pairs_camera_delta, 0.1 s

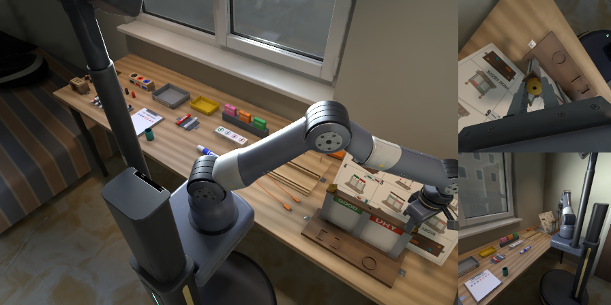R 540 216 905, 3 71 71, -89 34 -30, 25. Base. Camera 1792, -4 -71 -71

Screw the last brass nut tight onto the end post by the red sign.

position x=+1 y=+0 z=+0 rotation rx=+0.3 ry=+6.7 rz=+6.8 grip=-4 | base forward=+0 left=+0 turn_left=+0.0
